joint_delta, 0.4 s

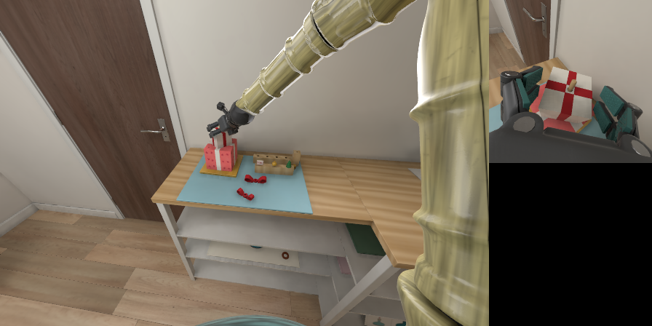R joints 148 7 23 106 17 8 142, 873 1 218, 73 36 -58, 44 -90 0, 98. Torso joints 578. Camera 138 -13 543, 81 -11 -58, -13 -99 0

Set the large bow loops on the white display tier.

R572462458549568513532500
